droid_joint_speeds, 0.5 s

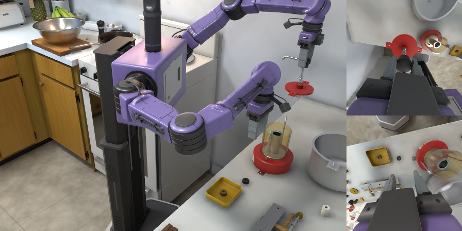R joints 92 38 101 104 50 126 43, 471 -109 1033, 0 0 -100, 35 94 1, 50. L joints 135 22 49 61 -6 -117 44, 589 209 1182, 0 0 -100, -35 -94 0, 40. Torso joints 743. Base. Camera 528 -1101 1662, -29 81 -51, 94 34 0

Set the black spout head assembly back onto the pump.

[-0.44, 0.12, -0.09, 0.12, -0.18, -0.41, 0.19, 0.47, 0.04, -0.37, 0.12, 0.06, 0.13, 0.12, 0.33, 0.68, -0.001, 0.000, 0.000, 0.000]
